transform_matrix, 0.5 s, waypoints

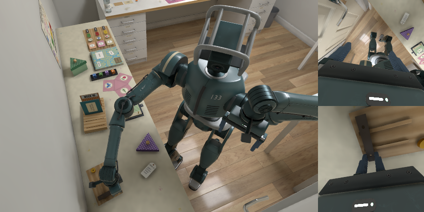R 606 -137 32, 0 1 -100, -38 -92 -1, 21. L 279 216 481, 0 0 -100, 0 -100 0, 110. Base. Camera 735 211 1114, -49 -36 -79, -61 79 2
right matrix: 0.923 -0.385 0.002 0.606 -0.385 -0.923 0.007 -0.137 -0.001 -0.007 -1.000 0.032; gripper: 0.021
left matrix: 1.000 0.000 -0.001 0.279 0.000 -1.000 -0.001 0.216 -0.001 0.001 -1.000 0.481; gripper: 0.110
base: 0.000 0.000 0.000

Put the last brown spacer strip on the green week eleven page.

right matrix: 0.980 -0.197 0.004 0.518 -0.197 -0.980 0.010 -0.181 0.002 -0.010 -1.000 0.097; gripper: 0.000
left matrix: 1.000 0.000 0.000 0.279 0.000 -1.000 0.000 0.215 0.000 0.000 -1.000 0.481
